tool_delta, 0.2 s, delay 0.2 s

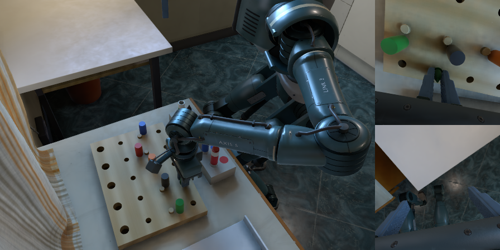R -74 505 1033, 0 100 0, -7 0 100, 110. L -4 687 437, 0 100 1, -43 -1 90, 13. Base. Camera 727, 1 74 68, 100 -1 0

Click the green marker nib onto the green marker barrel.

L500500484500500500494 B500500500
